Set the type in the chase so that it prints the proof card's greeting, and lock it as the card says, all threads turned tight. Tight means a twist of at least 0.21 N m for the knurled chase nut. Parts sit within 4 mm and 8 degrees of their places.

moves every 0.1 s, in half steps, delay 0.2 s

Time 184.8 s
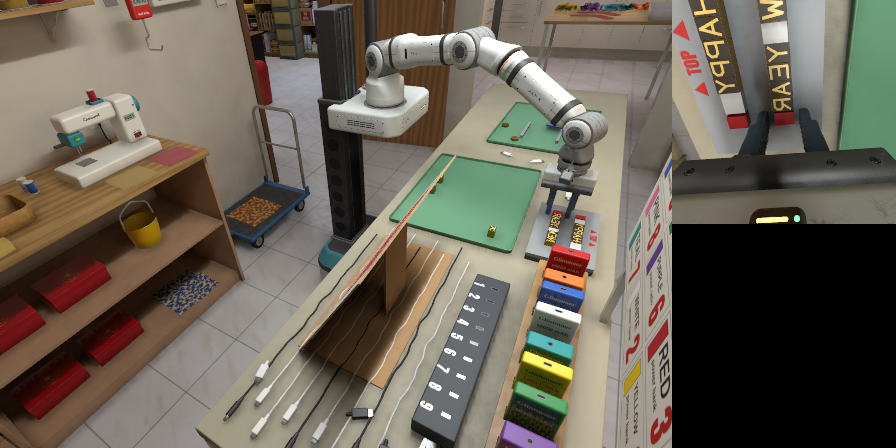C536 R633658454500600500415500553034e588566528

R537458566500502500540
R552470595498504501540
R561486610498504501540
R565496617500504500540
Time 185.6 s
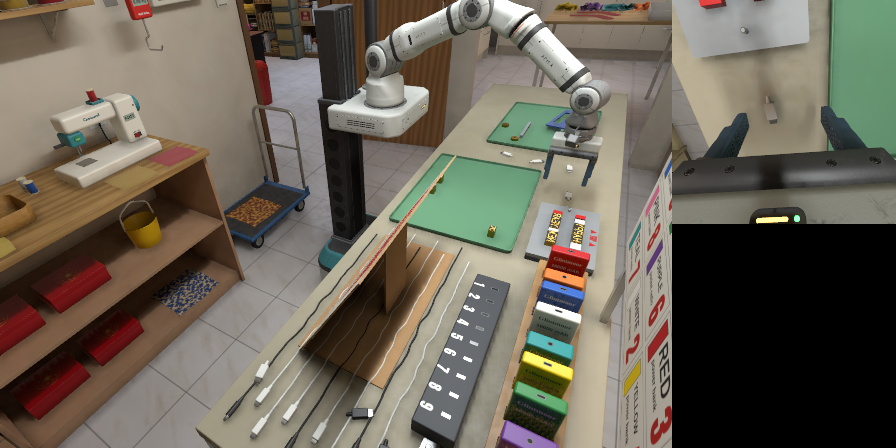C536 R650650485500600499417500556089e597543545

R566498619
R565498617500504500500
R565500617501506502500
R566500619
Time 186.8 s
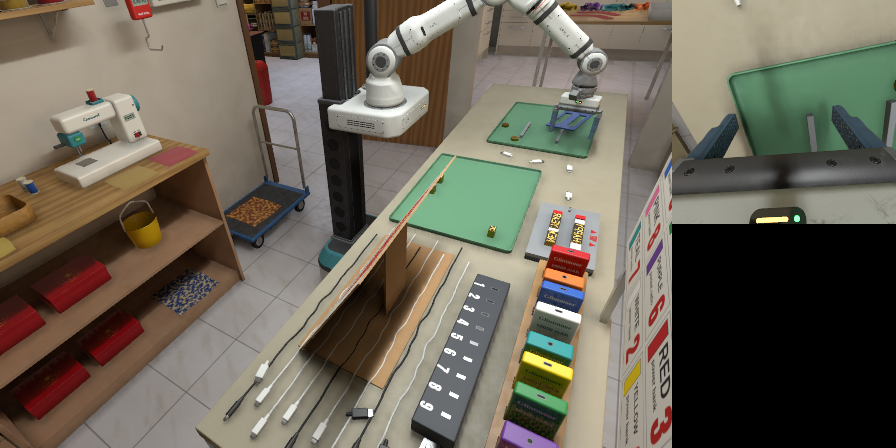C536 R690650558498600497424500565110e619537584

R565498617500506500500
R565500617500504500500
R563500618499504498500
R558504610499504498500
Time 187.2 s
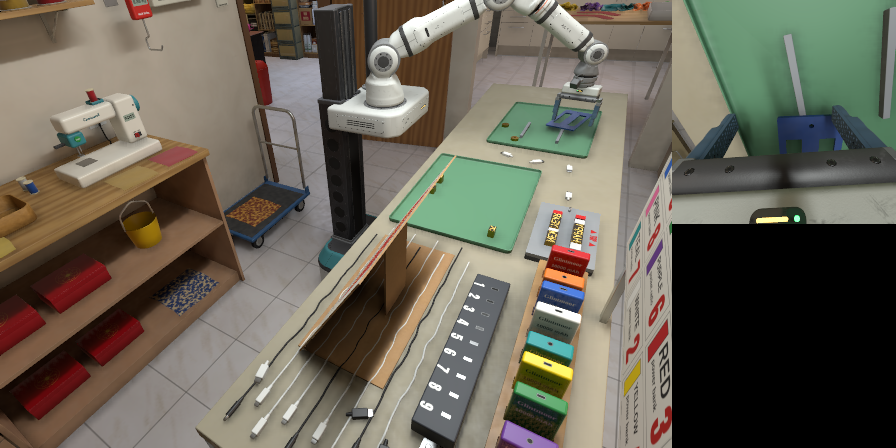C536 R703650582497600497426500568110e626543597

R552508595500504500500
R537512566
R521514539500502500500
R509508515
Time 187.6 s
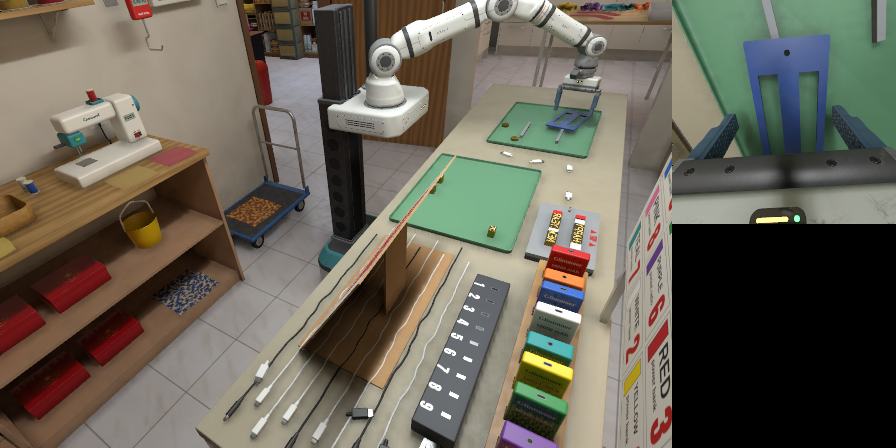C536 R714651605497600496428500570110e632554609

hold
hold
hold
hold
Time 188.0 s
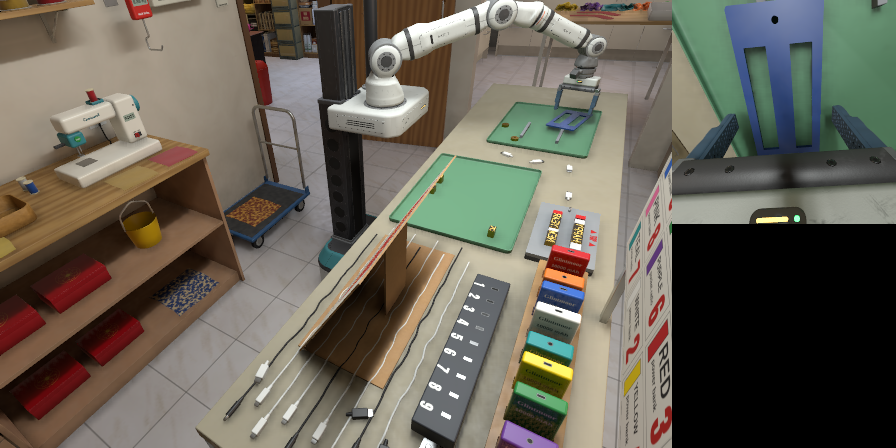C536 R718653610496600496429500570110e633559612

hold
R499516498
R497532499501500502500
R496538498
R499530498
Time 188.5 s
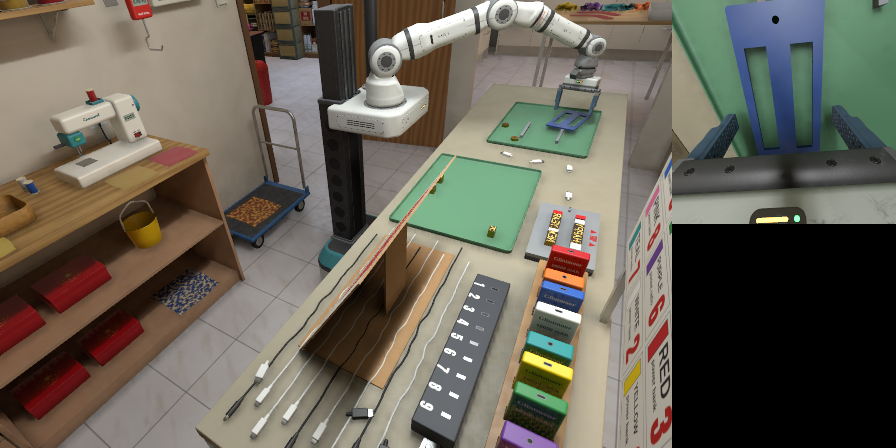C536 R718653610497600496429500570110e633560612

R499520498
R500512500
R500506500
hold
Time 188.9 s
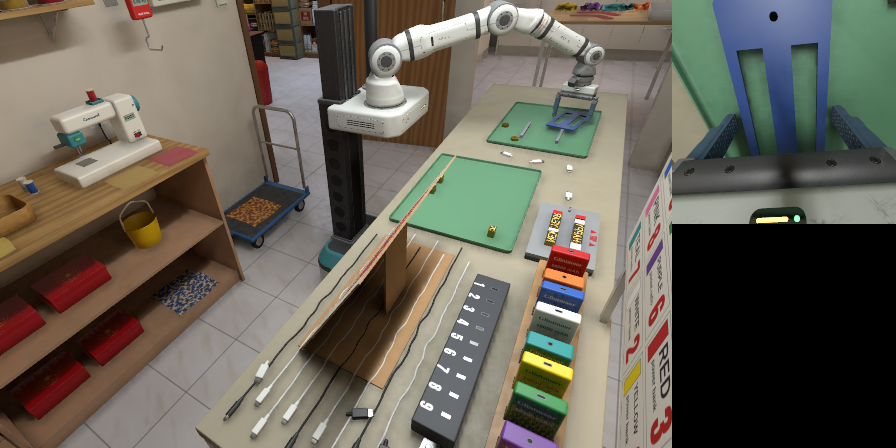C536 R717660609496600497429499570110e634564611

R498500501498500501482
hold
R500500500500500500500
hold
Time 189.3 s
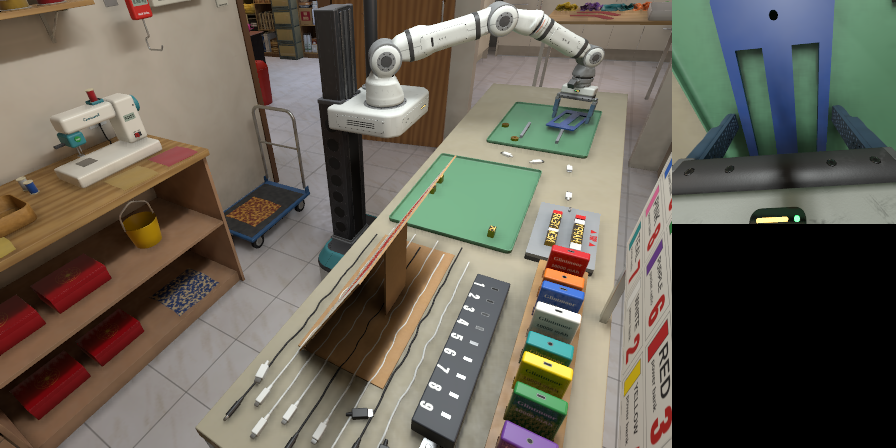C536 R717661609495600496429499570110e635564611

hold
hold
R500498500500500500491
hold
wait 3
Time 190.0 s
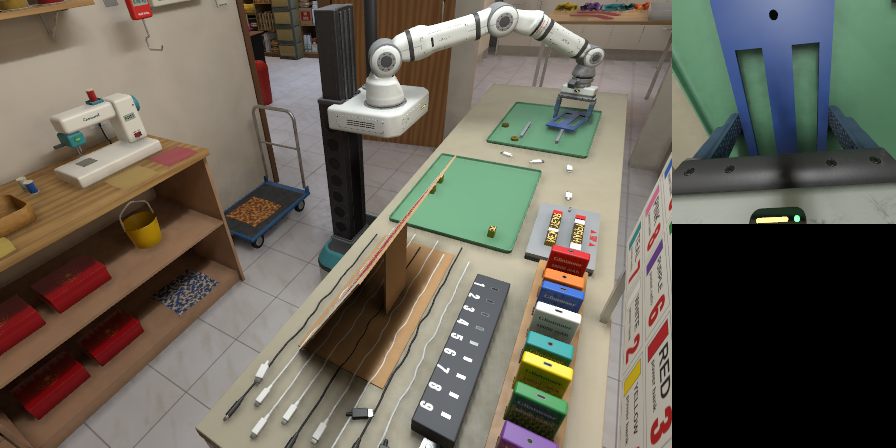C536 R717661609495600496429499570100e635565611

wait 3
R498484501
R495468499
R483444494502498499500
R466430485502496499500
R442432474502494499500
R420448466500494500500
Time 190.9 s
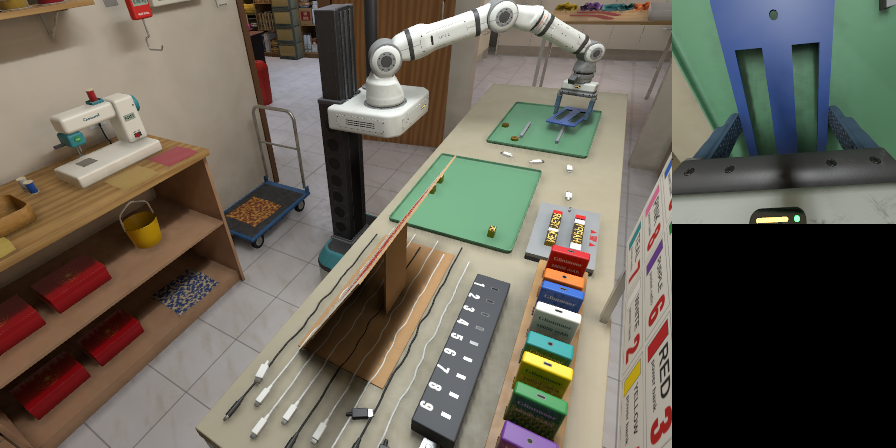C536 R716656609495600496429499570100e633559611

R406472460500494500500
R400488457502492499500
R399496455503492501500
R399498455501494502500
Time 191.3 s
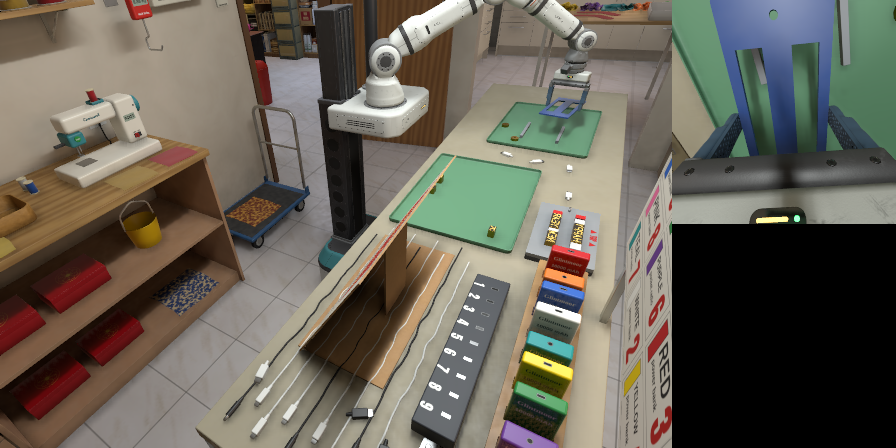C536 R701645602497600497426500567100e624537608

R401498459500494500500
R399498460502492499500
R400498457502492499500
R399498455500494500500
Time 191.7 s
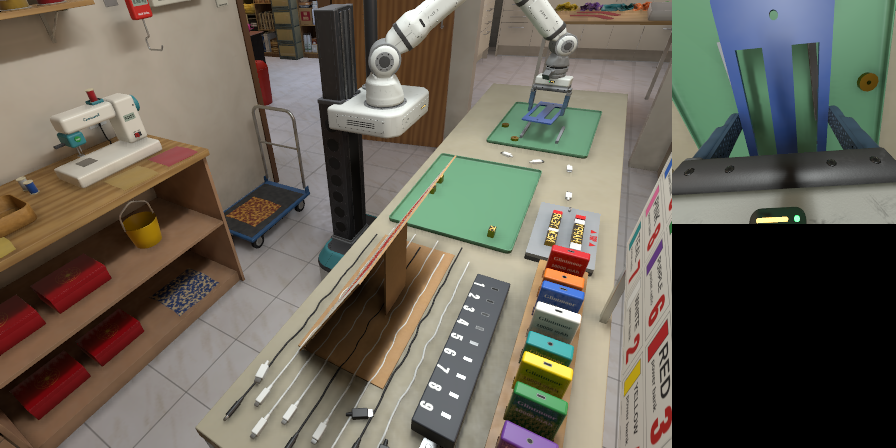C536 R681645593498600498422500563100e614523603

R400500457500494500500
R400498457502494499500
R400498457502492499500
R400498457500492500500
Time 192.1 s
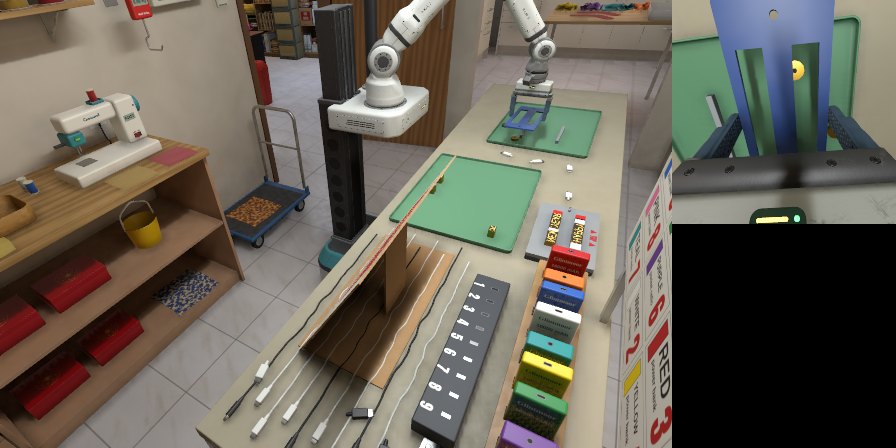C536 R660645584499600498419500559100e603513597

R405500459501494502500
R415498462501494502500
R437498472
R460498484500498500500
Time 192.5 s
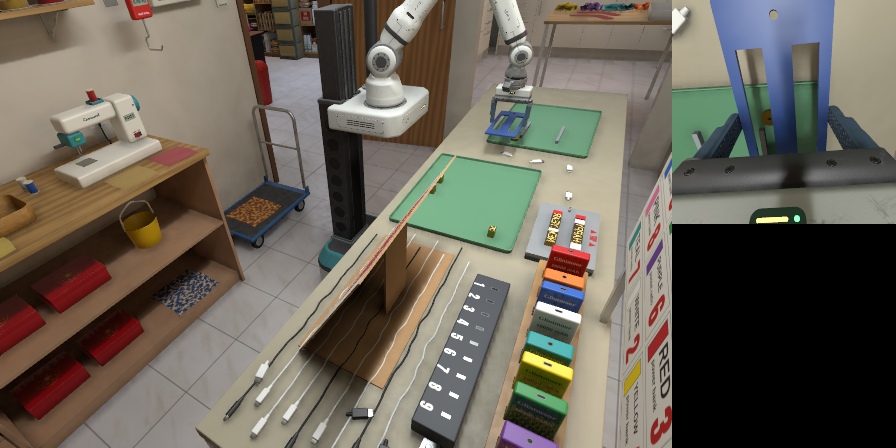C536 R640645575500600500416500554100e593507592

R483500494
R493500497
hold
hold
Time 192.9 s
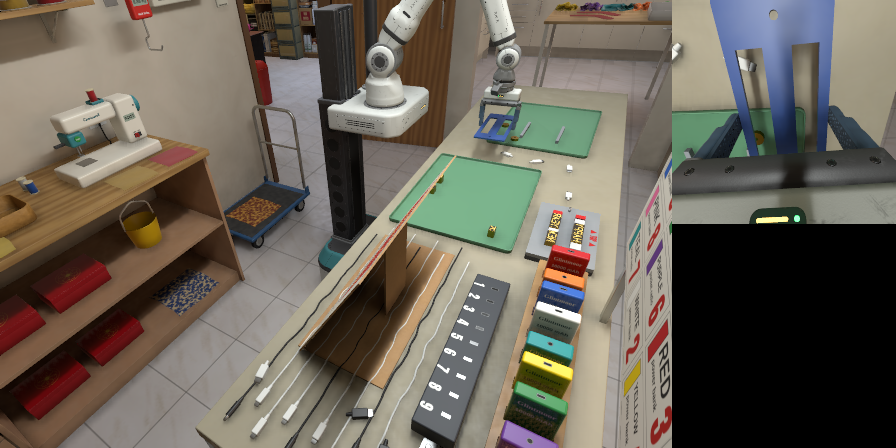C536 R630645571500600500415500553100e589504589

hold
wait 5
R502500499 B499500500
R503500498 B498500500
R505498497 B497500500
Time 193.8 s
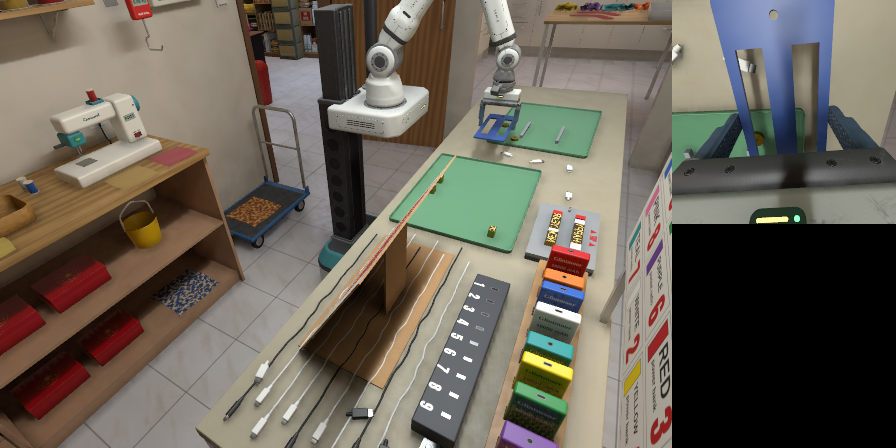C536 R630645571500600500415500553100e589504589

R507498496 B496500500
R509498495 B495500500
R510498494 B494500500
R512498493 B493500500
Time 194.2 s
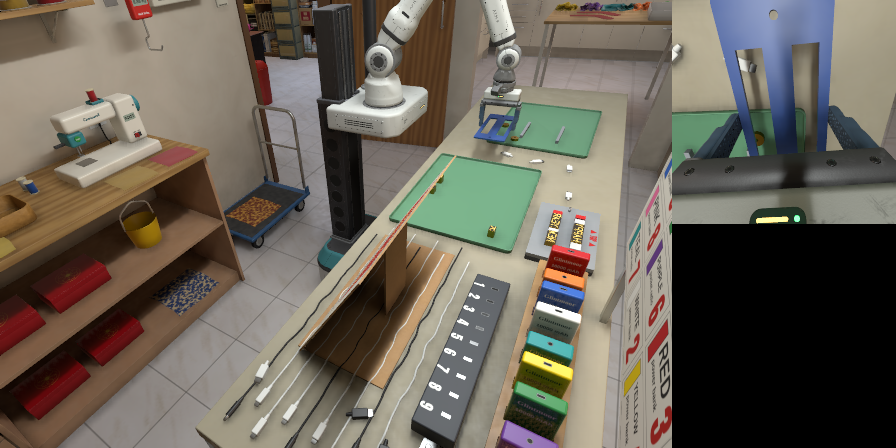C536 R631645571500600500415500553100e589505589

R513498490 B492500500
R514498489 B491500500
R516498488 B490500500
R519498489 B489500500
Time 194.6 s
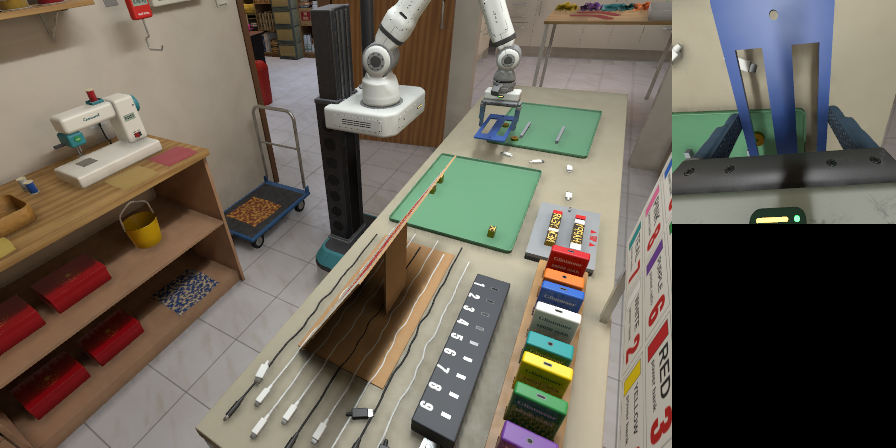C536 R631645571500600500415500553100e587506590

R521498488 B488500500
R521498485 B487500500
R521498485 B486500499
R523498484 B486500499
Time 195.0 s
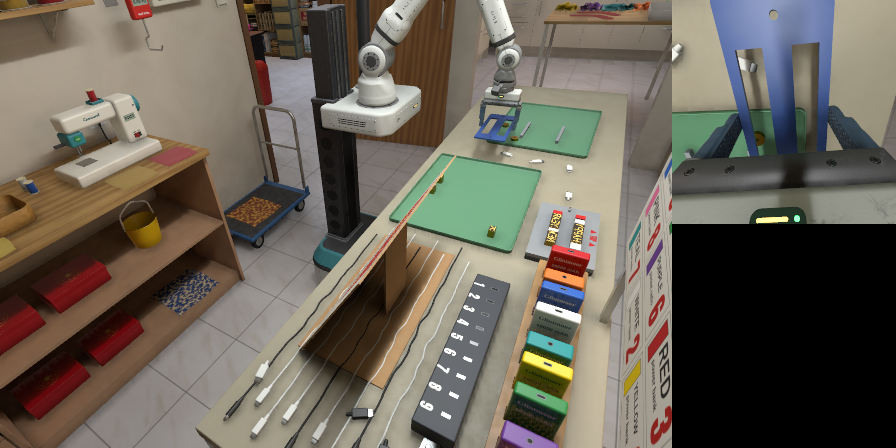C536 R631645571500600500415500553100e585507591

R523498484 B485500499
R525498480 B484500499
R525498480 B484500499
R526498482 B484500499
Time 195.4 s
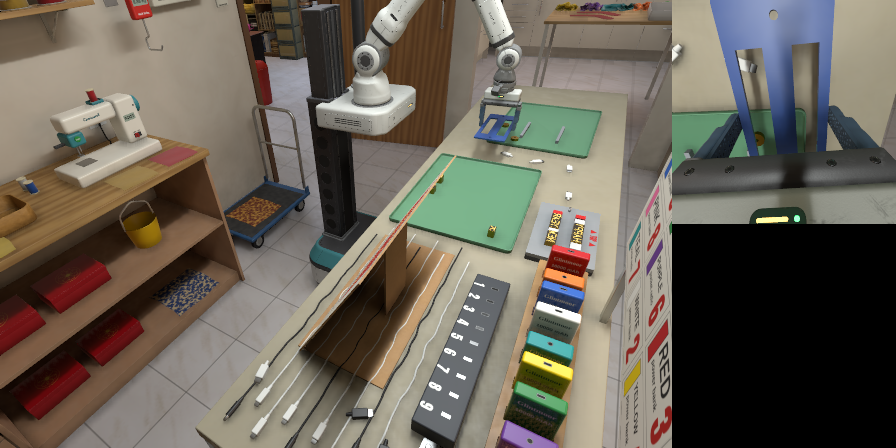C536 R631645571500600500415499553100e583509593

R528498481 B483500499
R528498481 B482500499
R528498481 B482500499
R530498480 B482500499
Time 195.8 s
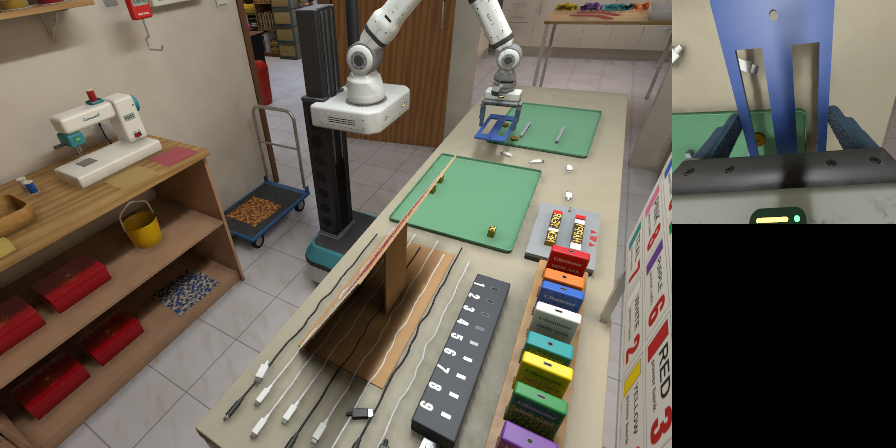C536 R631645571500600500415500553100e580512595

R532498479 B482500499
R530498480 B482500499
R528498481 B482500499
R530498480 B482500499
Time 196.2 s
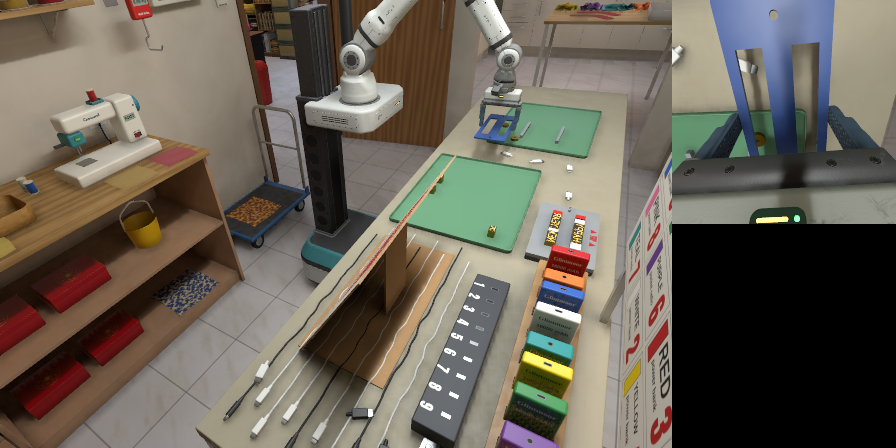C536 R631645571500600500415500553100e576515597

R530498480 B482500498
R530498480 B482500498
R530498480499500498500 B482500498
R528498481 B482500498
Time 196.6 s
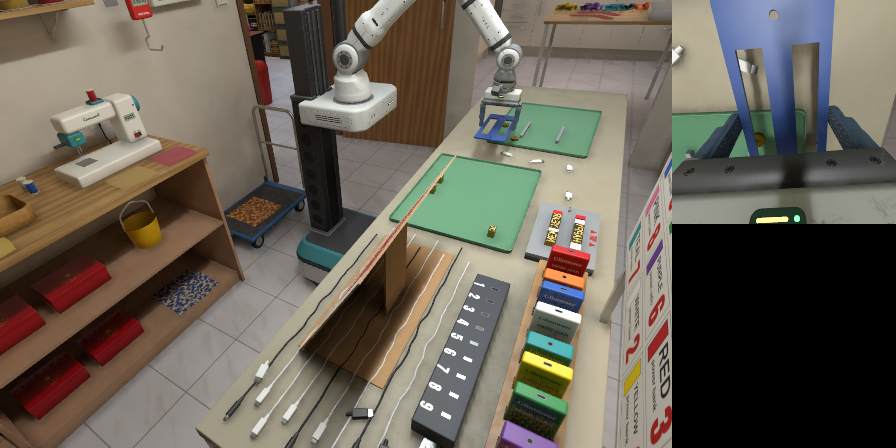C536 R631645570500600500415500553100e573519599

R528496481 B482500498
R528498481 B483500498
R525498480 B484500498
R525498480 B484500498
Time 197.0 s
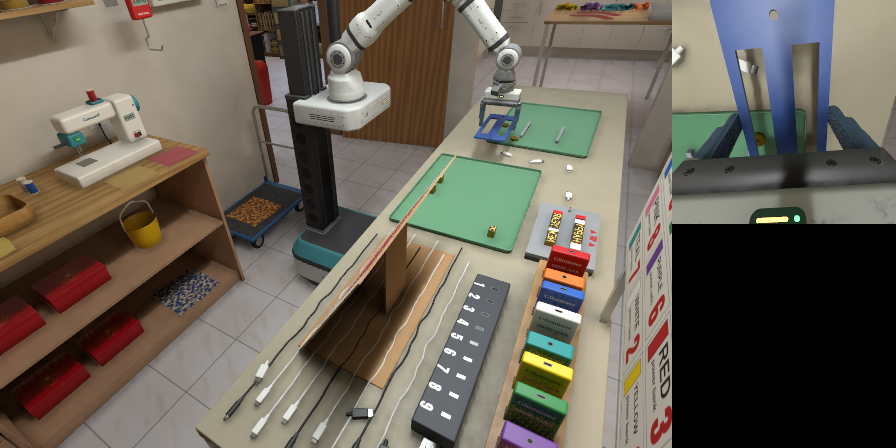C536 R631645571500600500415500553100e569523601

R525498483 B484500498
R524498486 B485500498
R523500484 B486500498
R523500484 B487500498
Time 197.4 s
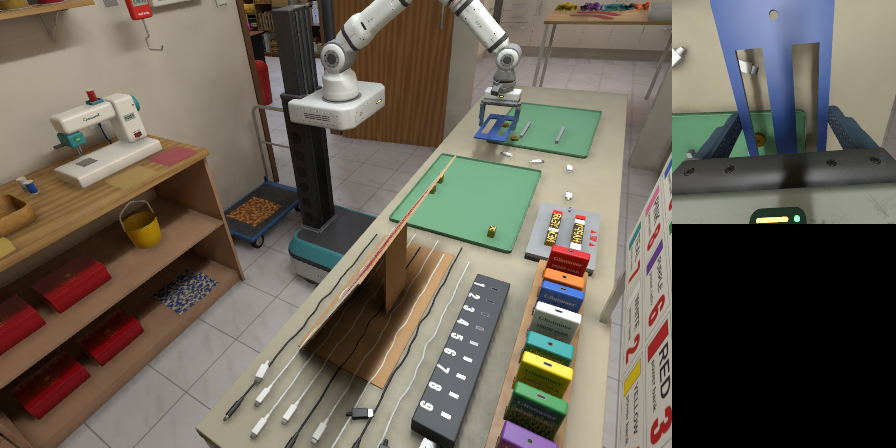C536 R631645570500600500415500553100e566527603

R520498486 B487500498
R519498489 B488500498
R518496487 B489500498
R516498488 B490501498
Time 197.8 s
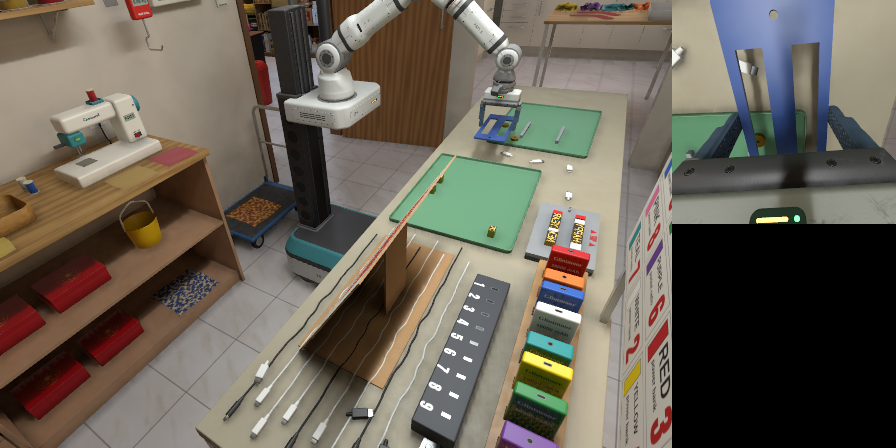C536 R631645570500600500415500553100e564530604

R513498490 B491501498
R514498492 B492501498
R512498493 B493501498
R510498494 B494501498
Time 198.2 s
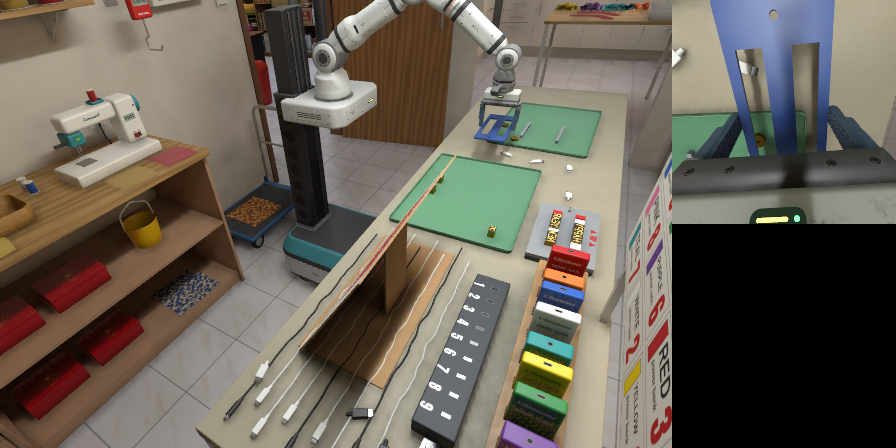C536 R631645570500600500415500553100e562533605

R509498495 B495501498
R507498496 B495501498
R503498498
R502498499 B498501498
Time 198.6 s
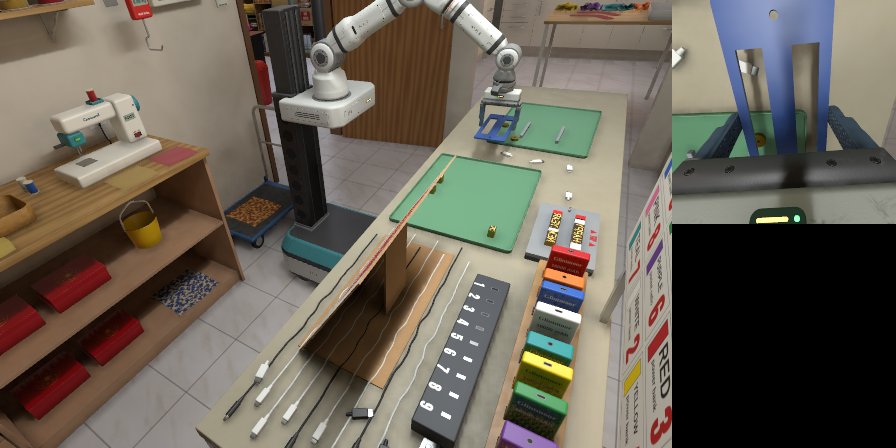C536 R631645570500600500415500553100e561535606

hold
R500498504
R500496507 B500500497
R501498509500498500500 B500500496
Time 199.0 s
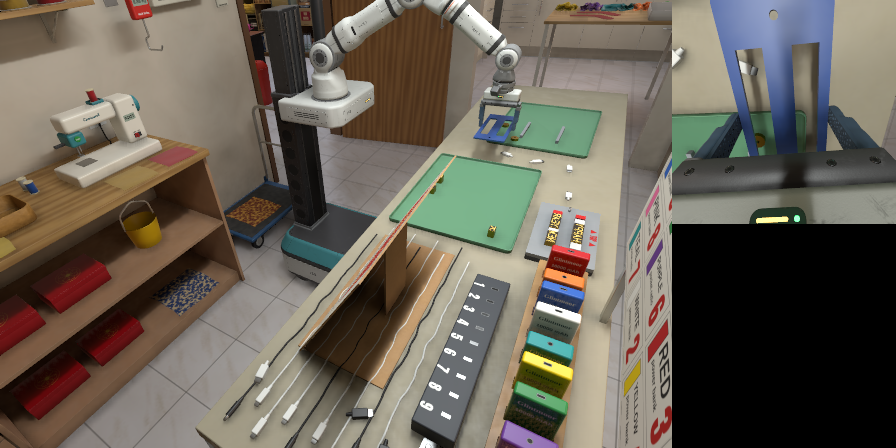C536 R631645570500600500415500553100e560536606

B500500495
R500498504 B500500494
R500496504 B500500493
R501496506 B500500492
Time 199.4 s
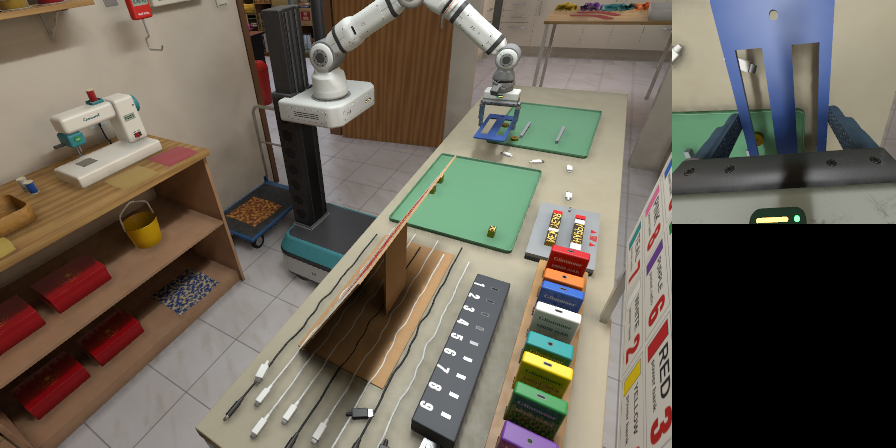C536 R631645571500600500415500552100e560536607

R502498508500498500500 B500500490
R502498508 B500500489
R503498510 B500499488
R504496511500498500500 B500499487
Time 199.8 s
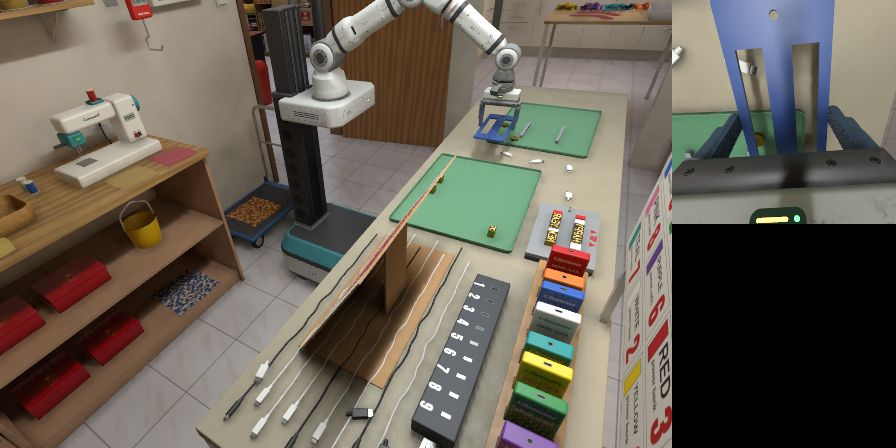C536 R630645571500600500415500553100e560536607

R504498514 B500498486
R505498516500496500500 B500498485
R507498516 B500497484
R509496518500496500500 B500497482
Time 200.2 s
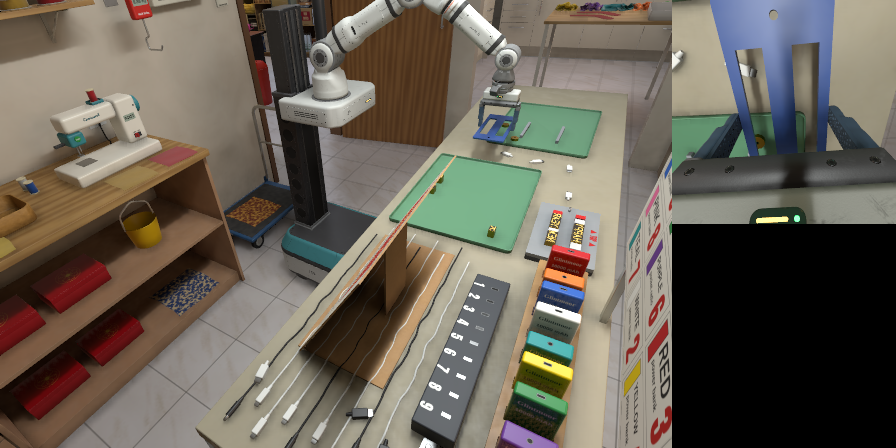C536 R630645570500600500416500554100e560536606

R509498518500496500500 B500496482
R510498520500496500500 B500496481
R512498523500496500500 B500495480
R513498525500496500500 B500495480
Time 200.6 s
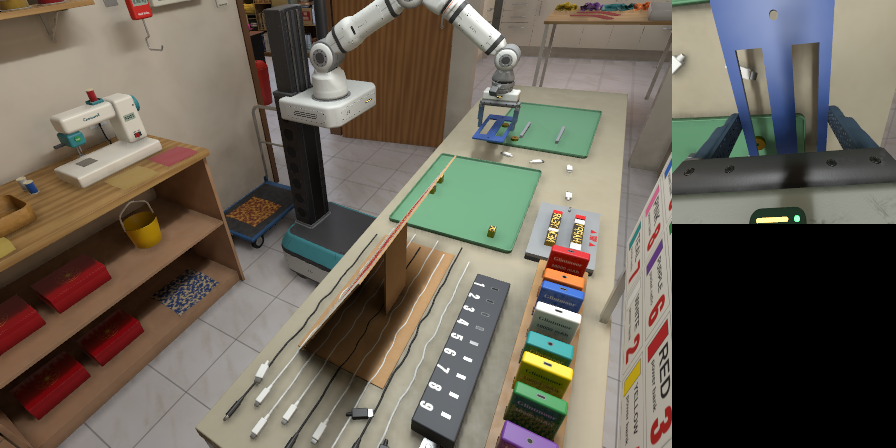C536 R629645569500600500416500554100e560536606

R514498527500494500500 B500494479
R514498527500494500500 B500493478
R515498529500494500500 B500493476
R516498530500496500500 B500492476
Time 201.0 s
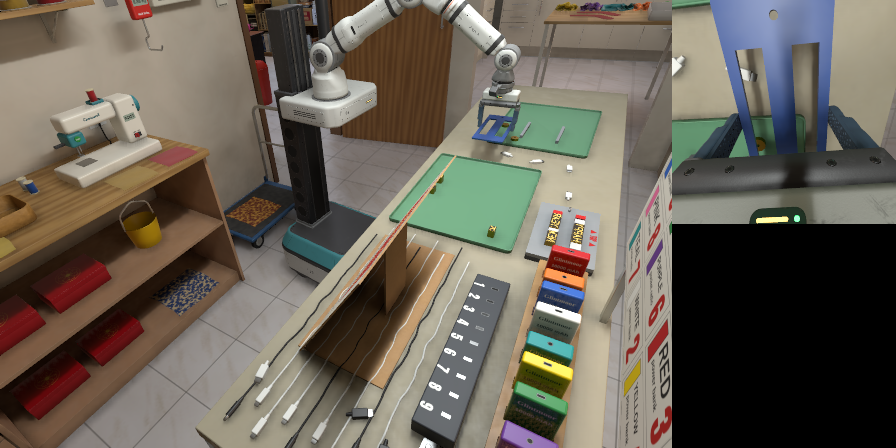C536 R629645569500600500416500554100e560536606

R516498530500494500500 B500491475
R516500530500494500500 B501491474
R515500533500494500500 B501490472
R518500534500494500500 B501490472
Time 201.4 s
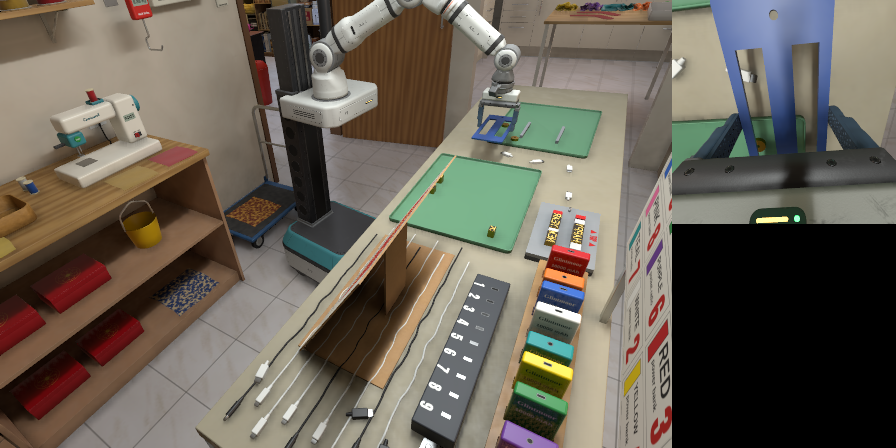C536 R629645568500600500416500554100e560536606

R520498537500492500500 B501489471
R519496540500492500500 B501488471
R519498540500492500500 B501487471
R520498542500492500500 B501487468
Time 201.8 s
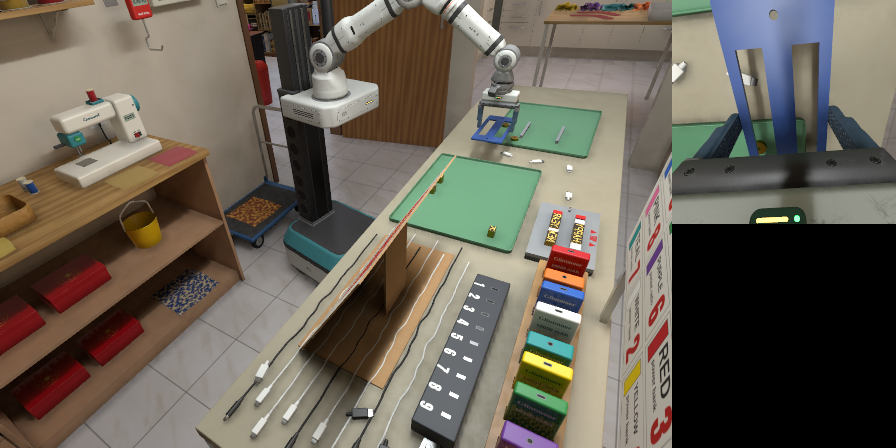C536 R628645567500600500416500555100e560536605

R520498542502492499500 B502486467
R522500541502492499500 B503485466
R522498541500492500500 B503484466
R524498544500492500500 B503484466
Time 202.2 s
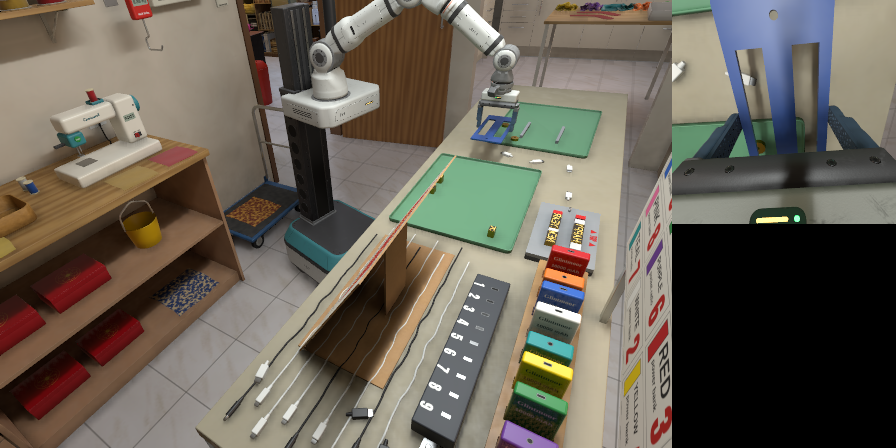C536 R628645567500600500416500555100e559536605

R525498550500492500500 B503483466
R525498550500492500500 B503482466
R526498552500490500500 B503481466
R525498550500490500500 B503481464
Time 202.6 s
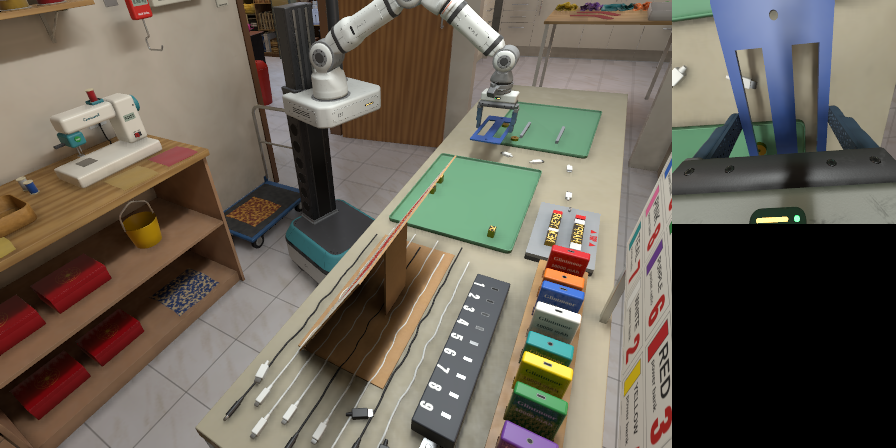C536 R627645567500600500417500555100e559536604

R523498547500490500500 B504480463
R525498546500492500500 B504479462
R525500550500492500500 B503479462
R529498557500490500500 B503478464
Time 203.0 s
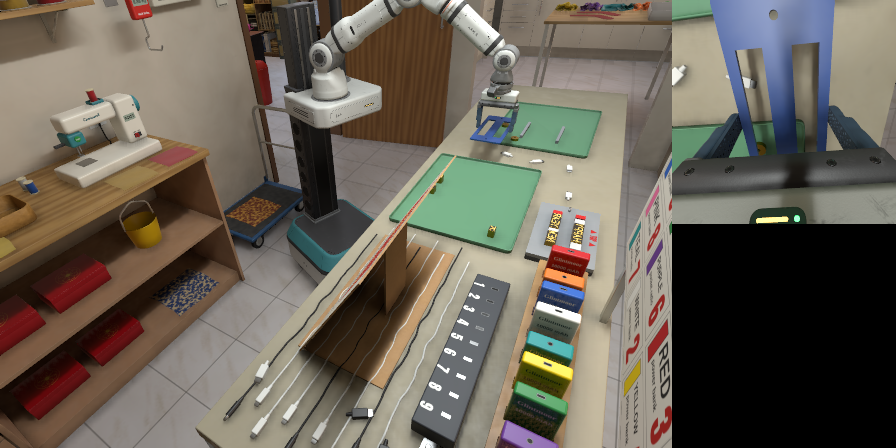C536 R627645566500600500417500555100e559535604

R530498559500488500500 B503477464
R531498556502488499500 B503476463
R528500555502490499500 B503476462
R527498556500490500500 B503475462
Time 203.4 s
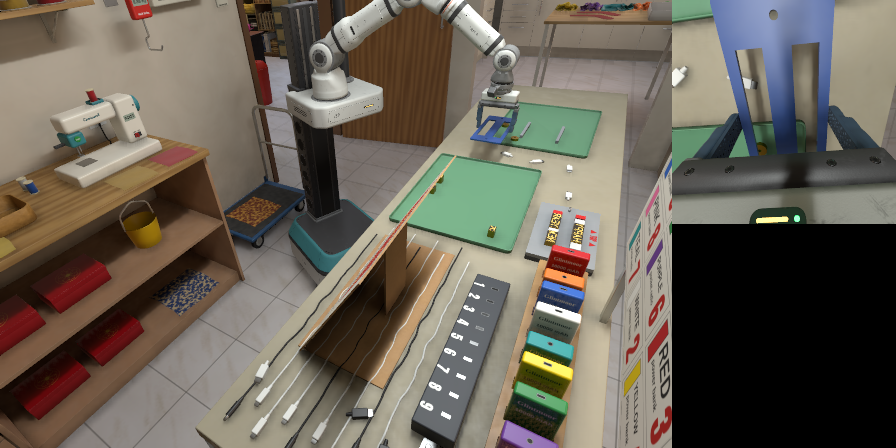C536 R627645566500600500417500555100e559535604

R528498555500490500500 B503474463
R529498557500490500500 B502473462
R530498559500490500500 B502472463
R531498560500488500500 B502472463
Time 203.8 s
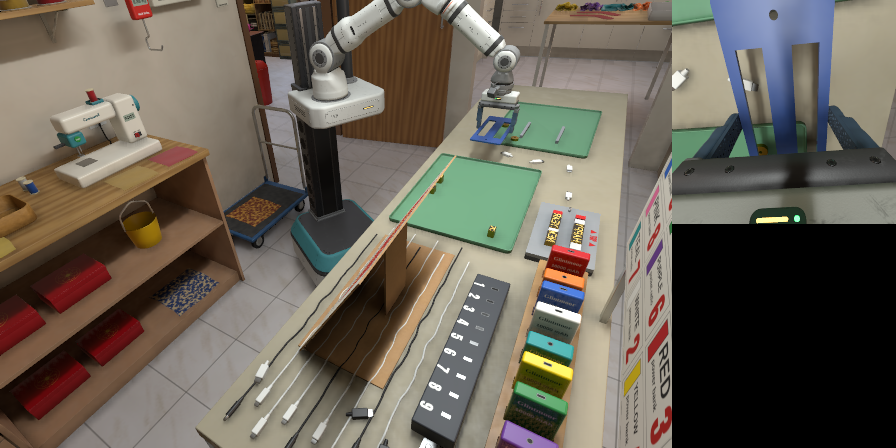C536 R627645565500600500417500556100e559535603

R529498557500488500500 B502471461
R527500554500490500500 B501470461
R527498556500490500500 B501470460
R529498560500490500500 B502469460
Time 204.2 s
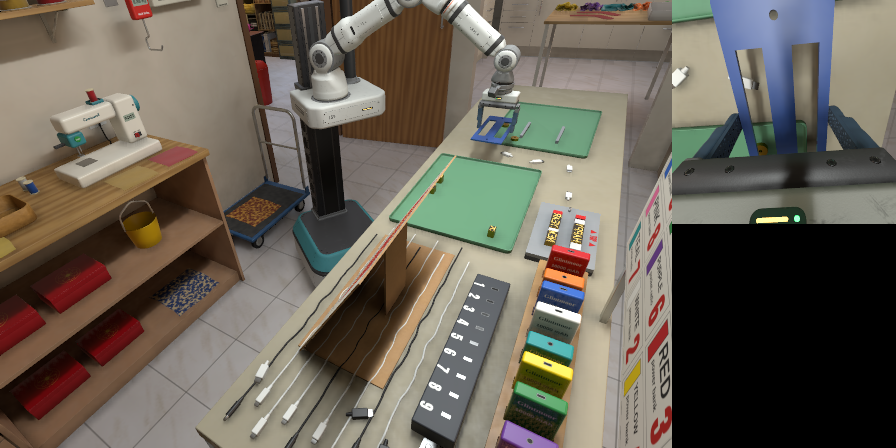C536 R628645566500600500417500555100e559535603

R529498557502490499500 B502468460
R529500557502490499500 B501468461
R531498560500488500500 B500467461
R531498560500488500500 B500466461
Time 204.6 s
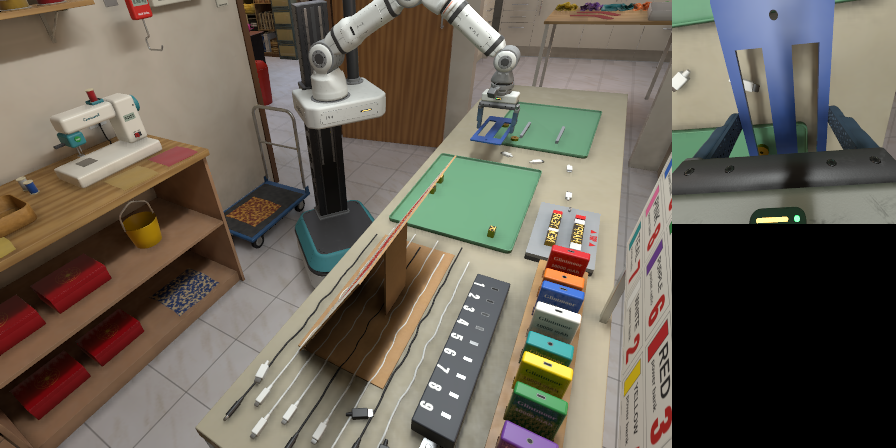C536 R627645565500600500417500556100e559535602

R529498557500490500500 B500466460
R527500554500490500500 B500465458
R526498555500490500500 B500465458
R527498554500490500500 B500464458
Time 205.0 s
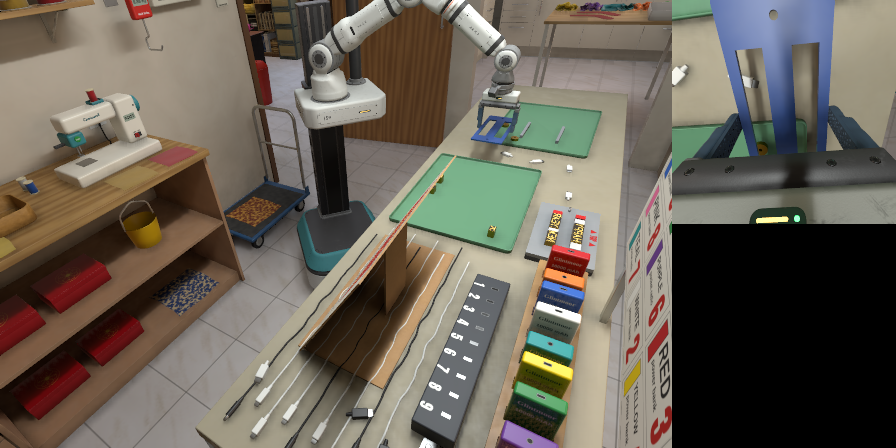C536 R628645566500600500417500555100e559535602

R528498555500490500500 B500464459
R530500559500490500500 B500463460
R531500560500490500500 B499462461
R531498560502488499500 B499462462
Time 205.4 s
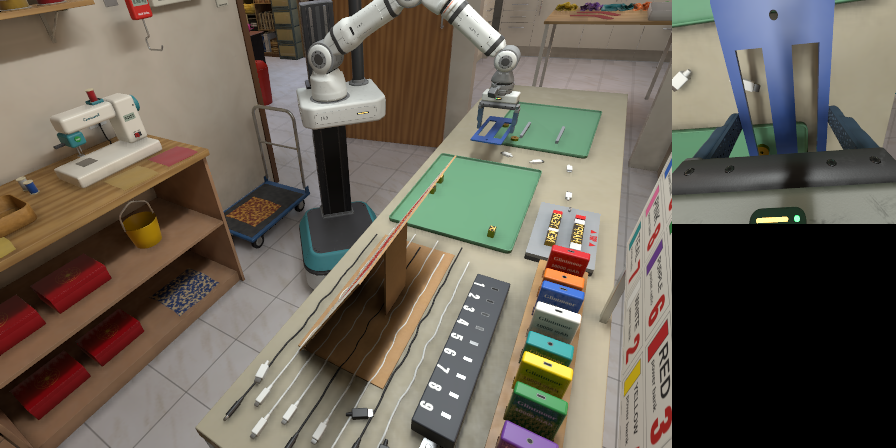C536 R627645565500600500417500556100e559535601

R531498560500488500500 B499461461
R527498554499490498500 B499461461
R526498552500492500500 B498461461
R528498555500492500500 B499460460
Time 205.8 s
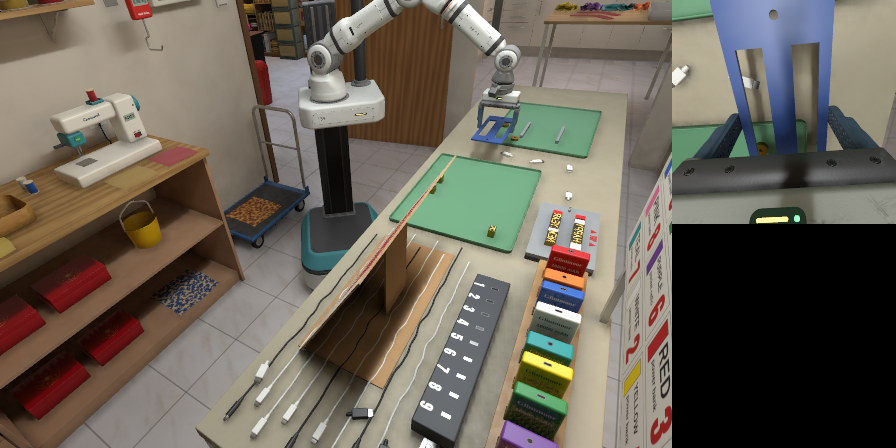C536 R628645566500600500416500555100e558535601

R525498550500490500500 B498460461
R524500548502490499500 B497460461
R527496554500490500500 B498460459
R523498547500492500500 B498459460
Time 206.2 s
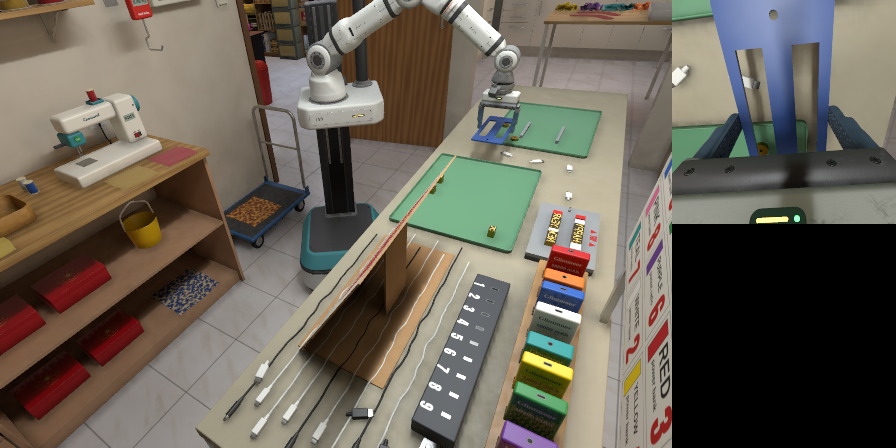C536 R628645566500600500416500555100e558535601

R524500544500492500500 B497460463
R529498557500490500500 B497459462
R528498551500490500500 B498458463
R522498545502492499500 B497459463
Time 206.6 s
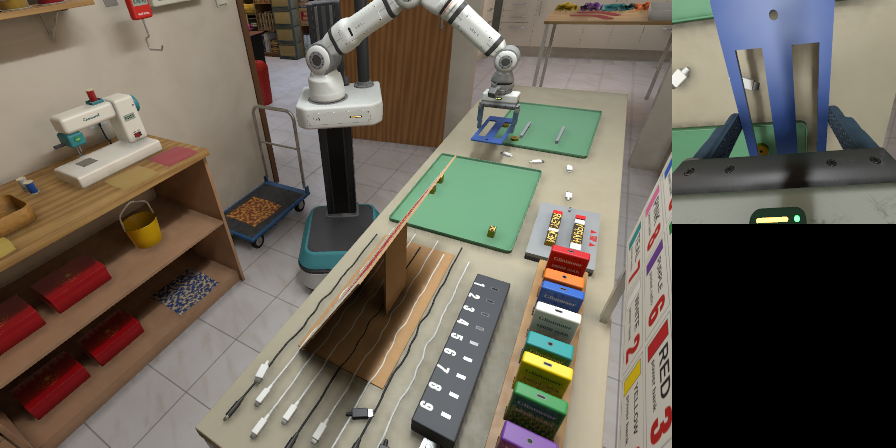C536 R628645566500600500417500555100e558535600

R523500547500492500500 B496459463
R524498548500492500500 B497458465
R523498542500492500500 B497458464
R520498537502492499500 B497458466
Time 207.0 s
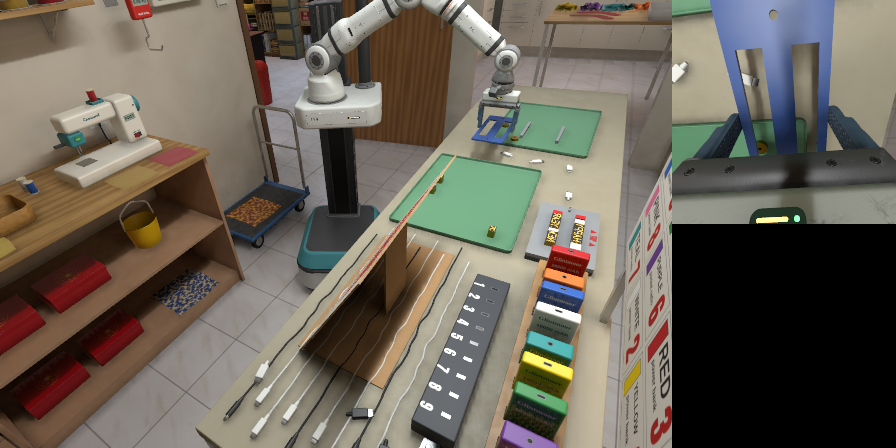C536 R629645567500600500416500554100e558535601

R524500544500492500500 B496458467
R525498546500492500500 B497457469
R522498545500492500500 B496457468
R519498535500494500500 B496457470
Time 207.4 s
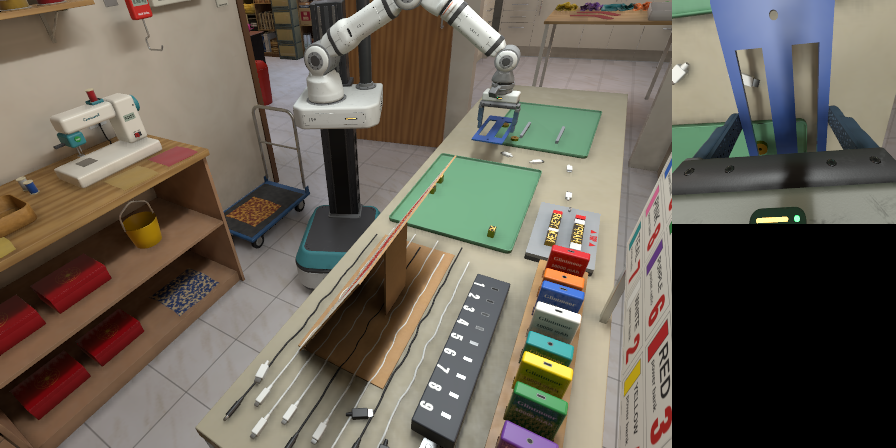C536 R629645567500600500416500554100e557536600

R521498539500494500500 B496457470
R519498535500494500500 B496457470
R516498530500494500500 B496457474
R520498537500494500500 B496457474
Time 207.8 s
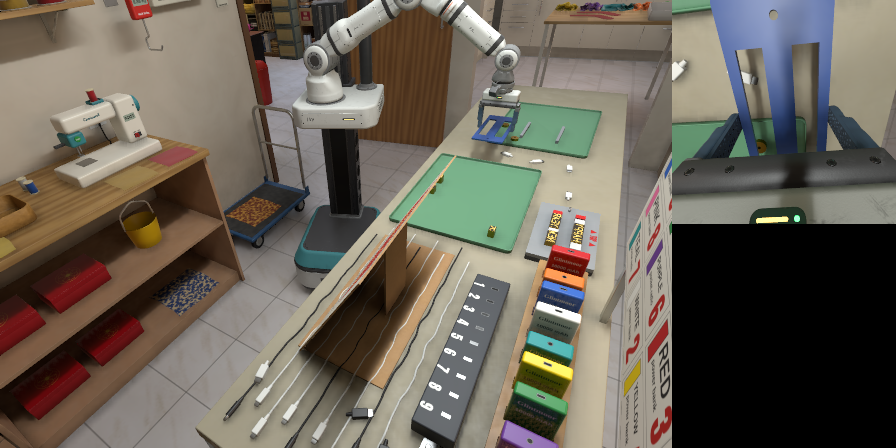C536 R628645567500600500416500554100e557536600

R519498535500494500500 B496457475
R515500529500494500500 B496457475
R514500527500496500500 B495457474
R512500521502496499500 B495457477
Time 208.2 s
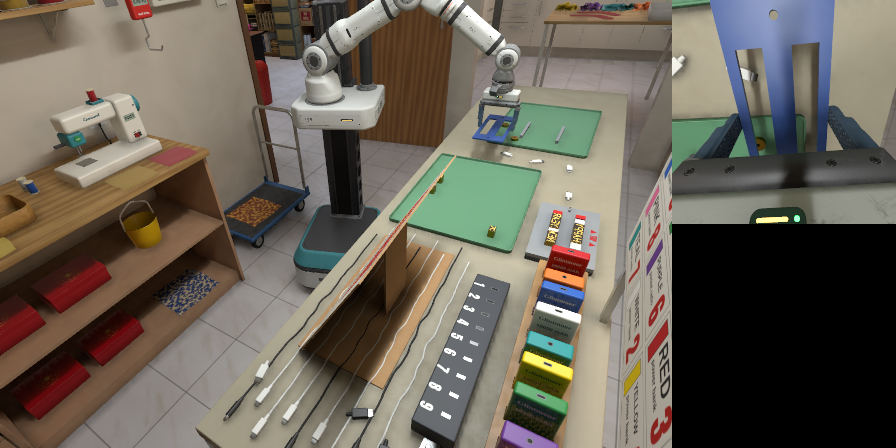C536 R629645569500600500415500553100e557537601

R514498527500496500500 B496457477
R512498523500496500500 B496457478
R510498520500496500500 B495457481
R514498524500494500500 B495457483
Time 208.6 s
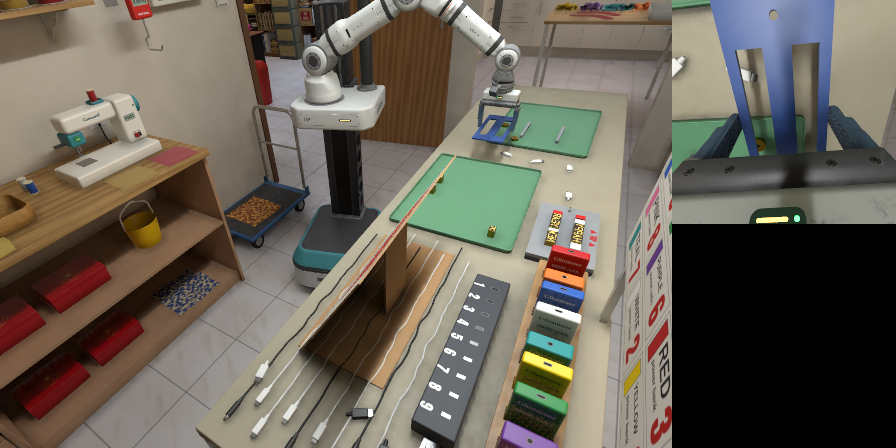C536 R629645568500600500416500554100e556537600

R513498525 B496457482
R507498516 B495457483
R507498512500498500500 B495457487
R511498519500496500500 B495457488
